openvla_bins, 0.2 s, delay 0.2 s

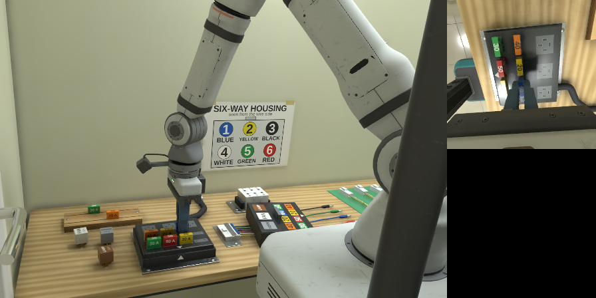R -93 168 865, -7 95 30, -36 -30 88, 8. Base. Camera 488, 7 -95 -30

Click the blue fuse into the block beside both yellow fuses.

128 132 129 128 128 128 0 128 128 128
